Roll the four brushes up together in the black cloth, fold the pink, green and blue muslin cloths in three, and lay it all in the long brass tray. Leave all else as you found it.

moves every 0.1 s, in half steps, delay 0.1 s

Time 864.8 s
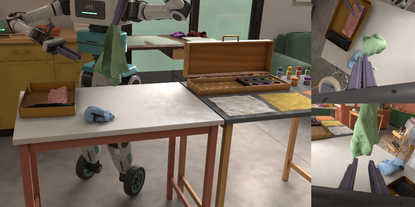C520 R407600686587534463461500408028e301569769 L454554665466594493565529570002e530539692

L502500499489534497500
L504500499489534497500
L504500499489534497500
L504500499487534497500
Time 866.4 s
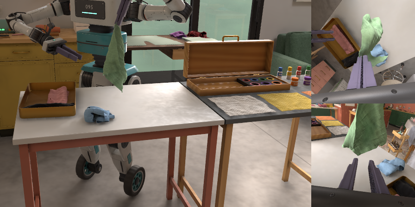C520 R407600686587534463461500408028e301569769 L457554665466594493590530468002e530540693

L502500499493520498500
L502500499493518498500
L502500499494516500500
L504500499496516499500
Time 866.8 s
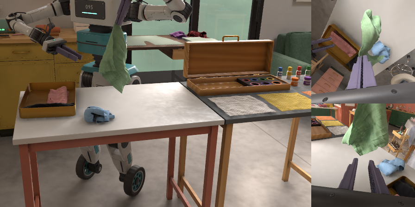C520 R407600686587534463461500408028e301569769 L457554665466594493583526451002e531540693

L504500499496516499500
L500500500496510499500
hold
hold
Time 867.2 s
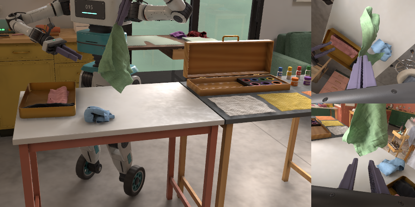C520 R407600686587534463461500408028e301569769 L457554665466594493579524444002e531541693

hold
hold
hold
hold
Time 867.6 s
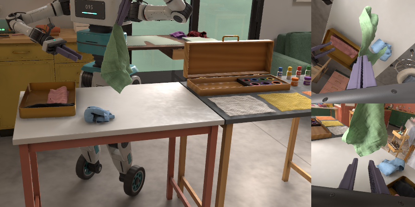C520 R407600686587534463461500408028e301569769 L457554665466594493579524444002e531540693

hold
hold
hold
hold
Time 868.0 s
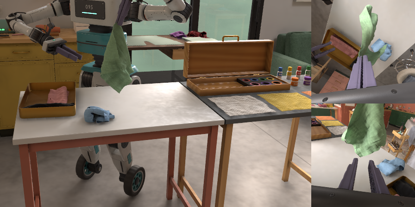C520 R407600686587534463461500408028e301569769 L457554665466594493580524444002e531540693

hold
hold
hold
hold
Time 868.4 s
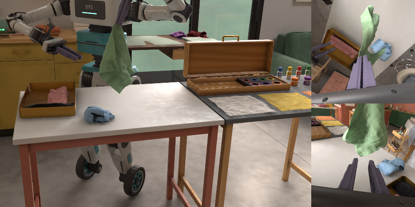C520 R407600686587534463461500408028e301569769 L457554665466594493580524444002e531540693

hold
hold
hold
hold
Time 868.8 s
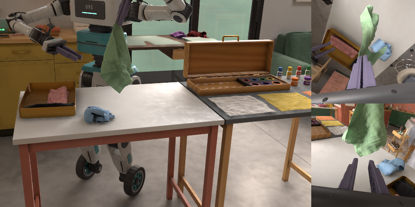C520 R407600686587534463461500408028e301569769 L457554665466594493580524444002e531540693

hold
hold
hold
hold
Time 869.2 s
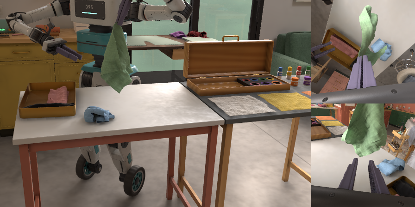C520 R407600686587534463461500408028e301569769 L457554665466594493580524444002e531540693

hold
hold
hold
hold
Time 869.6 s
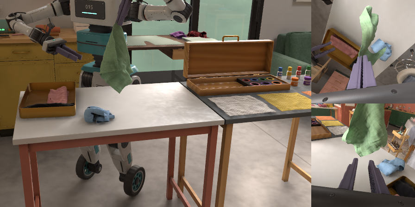C520 R407600686587534463461500408028e301569769 L457554665466594493580524444002e531540693

hold
hold
hold
hold
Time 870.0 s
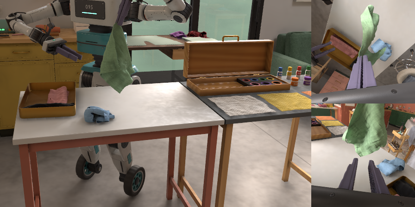C520 R407600686587534463461500408028e301569769 L457554665466594493580524444002e531540693

hold
hold
hold
hold
